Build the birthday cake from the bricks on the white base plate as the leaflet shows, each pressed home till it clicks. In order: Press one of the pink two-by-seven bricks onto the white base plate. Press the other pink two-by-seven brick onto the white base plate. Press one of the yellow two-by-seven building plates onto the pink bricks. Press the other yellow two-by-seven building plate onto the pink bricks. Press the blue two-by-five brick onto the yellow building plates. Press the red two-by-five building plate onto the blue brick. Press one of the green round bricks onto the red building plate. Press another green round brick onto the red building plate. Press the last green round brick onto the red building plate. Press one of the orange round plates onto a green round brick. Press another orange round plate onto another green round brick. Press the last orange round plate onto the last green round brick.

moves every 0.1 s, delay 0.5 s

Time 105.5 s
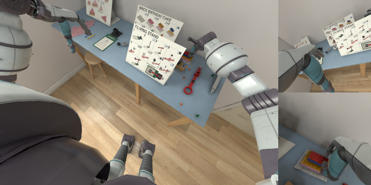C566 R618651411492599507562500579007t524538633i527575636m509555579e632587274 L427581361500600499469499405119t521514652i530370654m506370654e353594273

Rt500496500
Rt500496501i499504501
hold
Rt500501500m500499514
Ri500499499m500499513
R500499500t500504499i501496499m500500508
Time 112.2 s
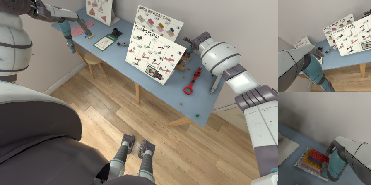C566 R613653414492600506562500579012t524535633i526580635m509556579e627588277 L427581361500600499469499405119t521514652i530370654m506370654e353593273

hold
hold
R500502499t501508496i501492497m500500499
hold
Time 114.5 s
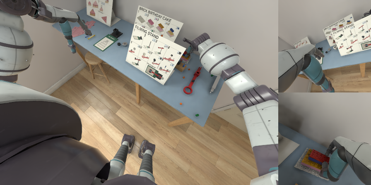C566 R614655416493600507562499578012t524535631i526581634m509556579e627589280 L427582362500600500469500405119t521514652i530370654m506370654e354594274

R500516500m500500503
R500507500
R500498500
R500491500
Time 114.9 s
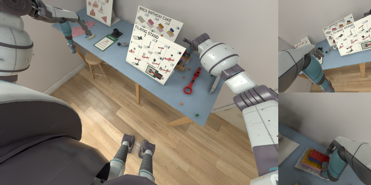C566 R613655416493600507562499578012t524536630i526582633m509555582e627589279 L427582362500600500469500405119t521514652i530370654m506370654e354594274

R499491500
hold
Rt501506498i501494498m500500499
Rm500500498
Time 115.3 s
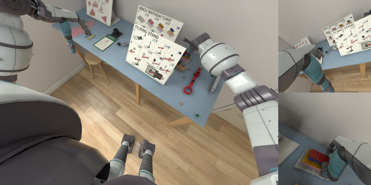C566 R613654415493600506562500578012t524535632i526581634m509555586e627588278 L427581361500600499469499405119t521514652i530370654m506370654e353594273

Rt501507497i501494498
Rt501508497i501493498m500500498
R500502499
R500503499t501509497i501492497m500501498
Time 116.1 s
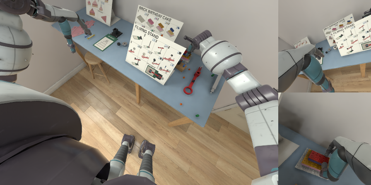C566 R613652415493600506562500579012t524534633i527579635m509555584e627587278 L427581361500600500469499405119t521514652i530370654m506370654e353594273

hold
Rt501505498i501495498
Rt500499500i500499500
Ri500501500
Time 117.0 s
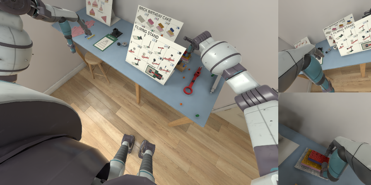C566 R613653415493600505562500579013t524534633i526580636m509556580e627588278 L427581361500600499469499405119t521514652i530370654m506370654e353594273

Rm500500502
Rt500501500m500499506
R500499500m500498509
R500496500m500499509
R500493500m500500506
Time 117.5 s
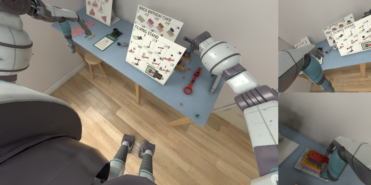C566 R613653415493600506562500579017t524531633i526582636m509556580e627588278 L427581361500600499469499405119t521514652i530370654m506370654e353594273

R500491500m500500504e504494501
R500491500
R500493500
R500496500
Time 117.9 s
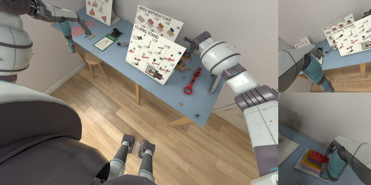C566 R613653415493600506562500579016t524532633i526583635m509554587e627588278 L427581361500600499469499405119t521514652i530370654m506370654e353594273

hold
hold
hold
hold
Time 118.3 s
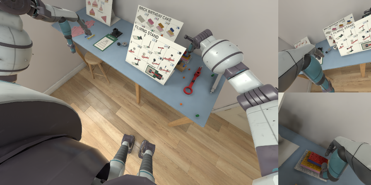C566 R613649415493600506562500579016t524532633i526583635m509554593e629586278 L427581361500600499469499405119t521514652i530370654m506370654e353594273

hold
R500499500
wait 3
R496500502500499500500t501502500i500498500
R492500505500498500500t500505500i500495500
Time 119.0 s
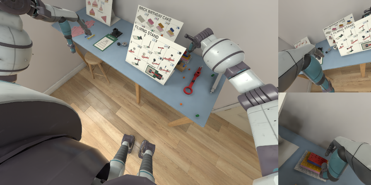C566 R613648415493600506562500579016t524532633i526583635m509554593e629586278 L427581361500600499469499405119t521514652i530370654m506370654e353594273

R489500507500498500500t500508500i500492500
R489501507500498500500t500510500i500495500
R489501507500497500500i500495500
R491501507500497500500t500495500i500499500
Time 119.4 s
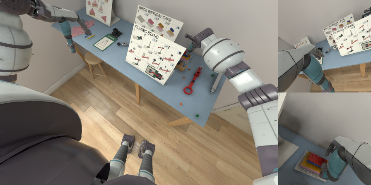C566 R613648415493600506562500579016t524532633i526583635m509554593e629586278 L427581361500600499469499405119t521514652i530370654m506370654e353594273

R492501506500498500500t500496499i500496499m500500499
R492503505500498500500t500498500i500498500m500501500
R495503503t500504500i500498500
Rt500505500m500500501
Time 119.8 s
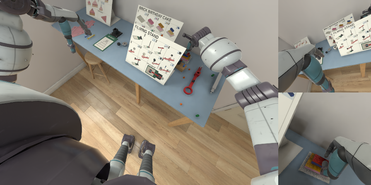C566 R608648418493600505559500581002t524542633i526576635m509554593e626586281 L427581361500600499469499405119t521514652i530370654m506370654e353594273

Rt500503499i500498499m499500500
Rt501505498i501494498m500500496
Rt500502500i500500501m499500500
R500504500t500501500i500499500m500500501
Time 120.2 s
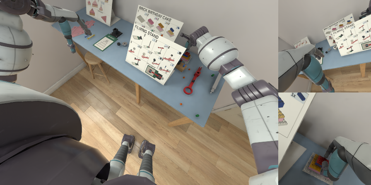C566 R605649420493600505556500583003t524540633i527573635m509555592e623586283 L427581361500600499469499405119t521514652i530370654m506370654e353594273

R500508500t500499501i500503501
R500510500i500502500
R500509500
R500512500t500500501i499503502
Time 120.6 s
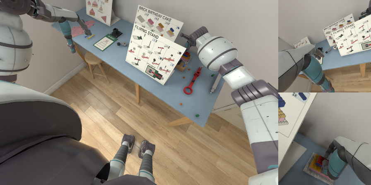C566 R605649420493600505556500583000t525545632i527569634m508554590e623586283 L427581361500600499469499405119t521514652i530370654m506370654e353594273

R500516500e498503500
R500520500t500499501e498504500
R501523500t500501501i500500501m500500499e496506499
R501526499t500503500i500498500m500499496e495508500
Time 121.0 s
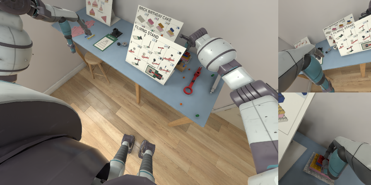C566 R605651420493600505556499583000t524545632i528571634m508555592e623587283 L427581361500600500469499405119t521514652i530370654m506370654e353594273

R501528499t501506500i501495500
Rt501507499i501494499m500500496
R502525501m500500496
R502518502m500500496
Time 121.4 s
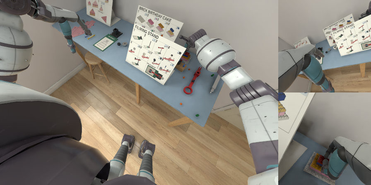C566 R605652421493600507556499583000t524545631i527571633m508555592e623587284 L427581362500600500469500405119t521514652i530370654m506370654e354594274

R503510502i499501503m500500496
R503503502
R503497502t501503502m500500496
R501497501t501502502i500502503
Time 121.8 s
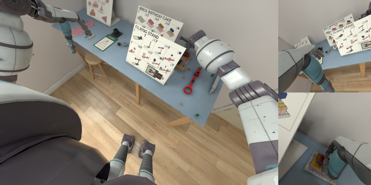C566 R605653421493600507556499583000t524547628i529565630m508554588e623588285 L427581362500600500469500405119t521514652i530370654m506370654e354594274

Rt500500502i499502502m500501497
Rt500495503i499505503m500500512
R500500500t500495502i499505502
R500500500
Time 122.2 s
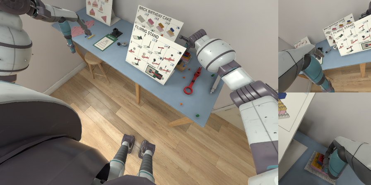C566 R605652420493600505556500583000t524549630i528566632m509554582e623587282 L427581361500600499469499405119t521514652i530370654m506370654e353593273

R500498500t500495501i499506501
R500495500t500493500i499508500
R500492500t500492500i499508500
R501491499
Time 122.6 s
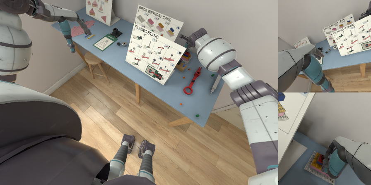C566 R605651420493600505556500583000t524546633i527571635m509553590e623587283 L427581361500600500469500405119t521514652i530370654m506370654e353593273

R506490494i500502500
R513489487e517494487
R524492476e526495475
R534496466501499500500e532497465
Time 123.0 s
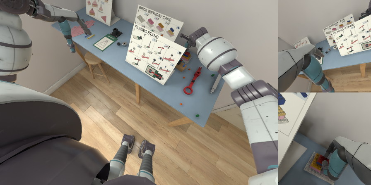C566 R605649420493600505556500583007t524539633i526579635m509554593e623586283 L427581361500600500469499405119t521514652i530370654m506370654e353593273

R540500460e534498458
R541501459e533497457
R541501460e531495457
R540502460500499500500e529494456
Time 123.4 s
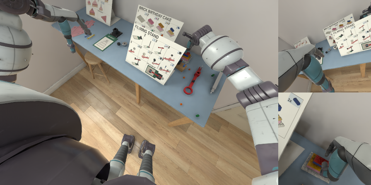C566 R610644415493600505556499583011t524536633i526581635m509554593e630584277 L427581361500600499469499405119t521514652i530370654m506370654e353594273

R540500460e527491456
R541501458e524490456
R542500459501500500500e522488456
R541502459e520487456
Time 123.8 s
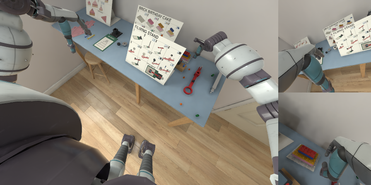C566 R627644398494600507556498583011t524536633i526581635m509554593e644583260 L427581361500600499469500405119t521514652i530370654m506370654e353594273

R540503460500499500500e518486458
R539506461500499500500e516487460
R534516467e510492468
R525528474
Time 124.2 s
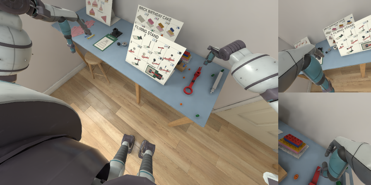C566 R644644381495600508555496584011t524536633i526581635m509554593e654579241 L427581361500600500469500405119t521514652i530370654m506370654e353594273

R514529486
R505526495
R500514500
hold
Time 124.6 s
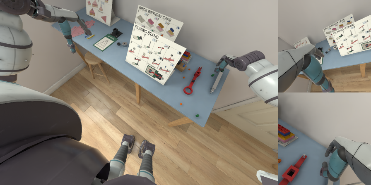C566 R660648366495600508554496584011t524536633i526581635m509554593e660574225 L427581361500600499469499405119t521514652i530370654m506370654e353594273

hold
hold
R497505504
R494509509
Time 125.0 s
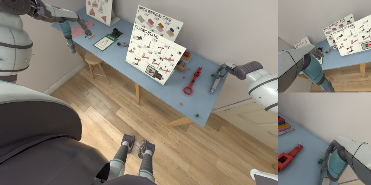C566 R663658362495600508554496584011t524536633i526581635m509554593e660577223 L427581361500600499469499405119t521514652i530370654m506370654e353594273

R495511507
R499510503
R500510500
R499510499
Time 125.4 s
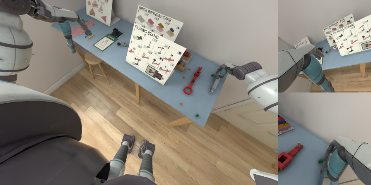C566 R663658363495600508554496584011t524536633i526581635m509554593e659577224 L427581361500600500469499405119t521514652i530370654m506370654e353594273

R500510499
R500510500
R500509500
R500506500
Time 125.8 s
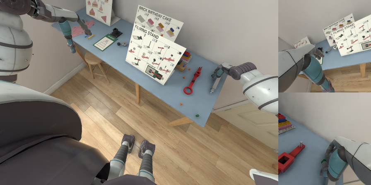C566 R662662364495600508554496584011t524536633i526581635m509554593e658579225 L427581361500600499469499405119t521514652i530370654m506370654e353594273

R501503500
hold
R500502500
hold
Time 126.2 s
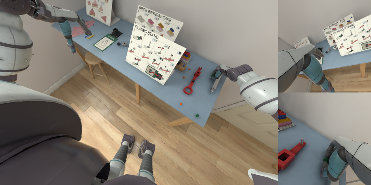C566 R662666364495600508554496584011t524536633i526581635m509554593e657582226 L427581361500600499469499405119t521514652i530370654m506370654e353594273

R500501500
R500496500
R501492501
R501492501
Re503495500
hold
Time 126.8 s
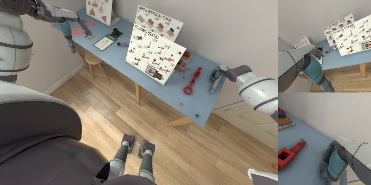C566 R662667364495600508554496584010t524537633i526581635m509554593e657582226 L427581361500600499469499405119t521514652i530370654m506370654e353594273

hold
Rt500503500i500498500
Rt500506500i500495500
hold
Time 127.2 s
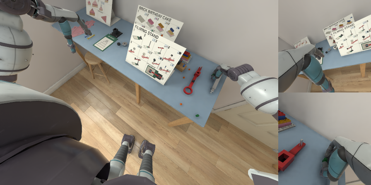C566 R662664364495600508554496584011t524536633i526581635m509554593e658581226 L427581361500600499469499405119t521514652i530370654m506370654e353594273

Rt500503500i501495500
Ri501495500
Rt500497500i500499500
Rt500500498i500498498m500500499
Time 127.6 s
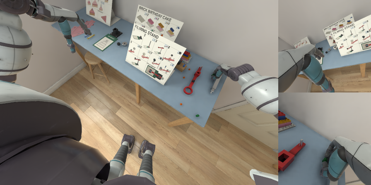C566 R662664364495600508554496584007t524539633i526579635m509554593e658580226 L427581361500600499469499405119t521514652i530370654m506370654e353593273

Rt501505497i501495497m500500496
Rt501508496i502493496
Ri501494497m500500496
Rt501508498i501493498m500500496
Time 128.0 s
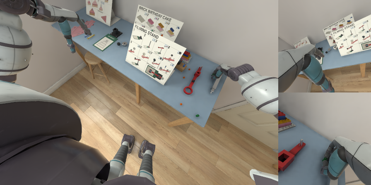C566 R662664364495600508554496584003t524541633i527574636m509554593e658580226 L427581361500600499469499405119t521514652i530370654m506370654e353593273

Rm500500496
Rm500500496
Ri501492496m500500496
R500495500
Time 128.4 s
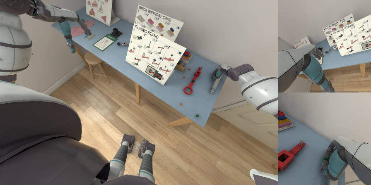C566 R662664364495600508554496584001t525542632i528573634m509554589e658580226 L427581361500600499469499405119t521514652i530370654m506370654e353593273

R500490500t501508497m500500496
R499482502
R495478505
R485476516m500502498
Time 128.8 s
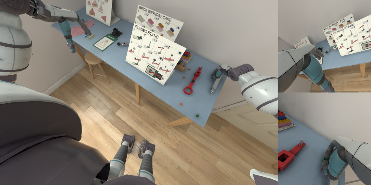C566 R662664364495600508554496584001t524542633i527573635m509554583e658580226 L427581361500600499469499405119t521514652i530370654m506370654e353593273

R474479527500500500500
R465484535e489506532
R463487538500501500500e486507537
R462489539e484508539
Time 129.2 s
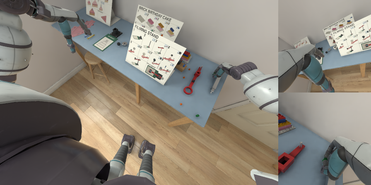C566 R661658365495599509554496584001t524542633i527573635m509554580e659578226 L427581361500600499469499405119t521514652i530370654m506370654e353593273

R462489538500501499500e482509540
R462488538500501499500e480507540
R461488539e478505540
R462490539500501500500e476505541
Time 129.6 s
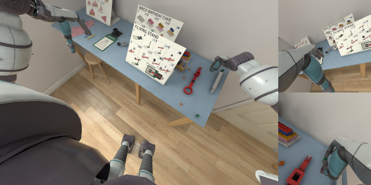C566 R649650378494599509555496584002t524542633i527573635m509556578e655580237 L427581361500600499469499405119t521514652i530370654m506370654e353593273

R462494538e474505540
R464496536e473504538
R467500533501501499500e474503534
R477507523
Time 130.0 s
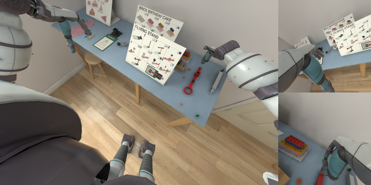C566 R633645394495599509556496583002t524542633i527573635m509556578e647583254 L427581361500600499469499405119t521514652i530370654m506370654e353593273

R487511513
R496508505
hold
hold
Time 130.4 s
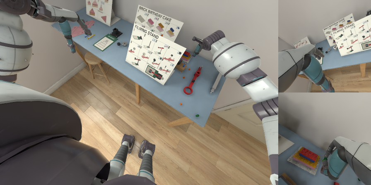C566 R619644407494600508556496583002t524542633i527573635m509556578e639584267 L427581361500600499469499405119t521514652i530370654m506370654e353594273

hold
R498502500
R498504500
R498504500
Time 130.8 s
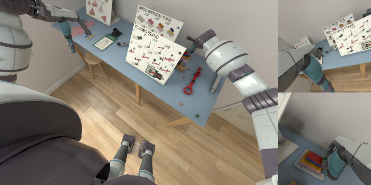C566 R614647413495600509557496582002t524542633i527573635m509556578e632586274 L427581361500600499469499405119t521514652i530370654m506370654e353594273

R500503500
R500504500
R500506499
hold
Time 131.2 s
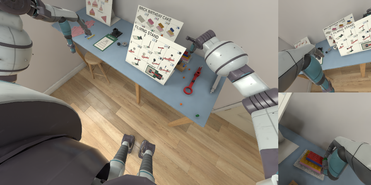C566 R614648413495599509557495582002t524542633i527573635m509556578e632586274 L427581361500600499469499405119t521514652i530370654m506370654e353594273

hold
R501501499
R502500499
R502500499
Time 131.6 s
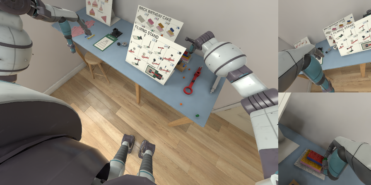C566 R614649413495599509557495582001t524542632i527573635m509556578e631587274 L427581361500600499469499405119t521514652i530370654m506370654e353594273

R502502499
R501504500
R500507500
R500509500
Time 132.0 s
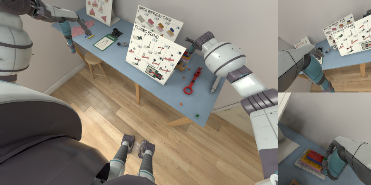C566 R614649412495599509557495582001t524542632i527573635m509556578e632587273 L427581361500600499469499405119t521514652i530370654m506370654e353594273

R500511500
hold
hold
R501506500
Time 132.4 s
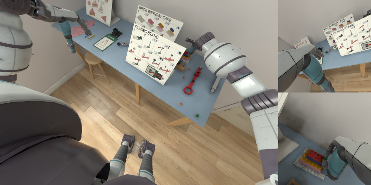C566 R614650412495599509557495582001t524542632i527573635m509556578e631588273 L427581361500600500469499405119t521514652i530370654m506370654e353594273

R501504500
R501503500
hold
hold
R500501500
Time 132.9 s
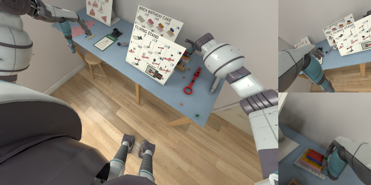C566 R614651413495599510557495582002t524542632i527573634m509556578e631588274 L427581361500600499469499405119t521514652i530370654m506370654e353594273

hold
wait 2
R500500500
hold
hold
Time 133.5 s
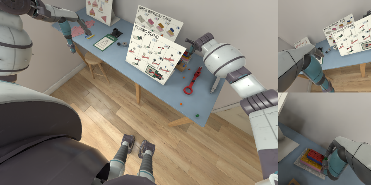C566 R614650412495599509557495582001t524542632i527573634m509556578e631588273 L427581361500600499469499405119t521514652i530370654m506370654e353594273

hold
R500501500t501505498i501494498
R501503500t500502499i500498499
R501504500t500499500i500501500
hold
Rt500499500i500501500
Rt500499500i500501500
R500501500t500497500i499503500
Rt500495501i499506500m500499505
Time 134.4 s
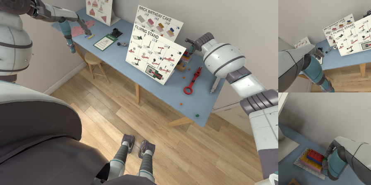C566 R614650412495599509557495582003t524541632i527573634m509556578e631588273 L427581361500600500469499405119t521514652i530370654m506370654e353594273

Rt500495501m500498509
Rt500498501m500498509
Ri500501501m500499508
Rm500500506
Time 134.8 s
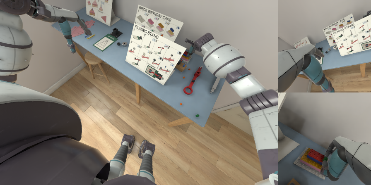C566 R614651412495599509557495582005t524540632i527575634m509556578e631588273 L427581361500600499469499405119t521514652i530370654m506370654e353594273

R500499500
R500498500
R500496500
R500494500m500500501
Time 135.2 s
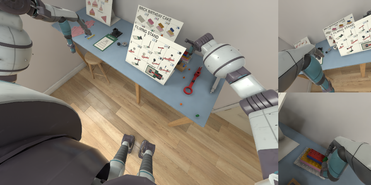C566 R614651412495599509557495582011t524536634i526581635m509554588e631588273 L427581361500600499469499405119t521514652i530370654m506370654e353594273

R500491498
R500488491499498500500
R499487481499497500500
R499490466500495500500
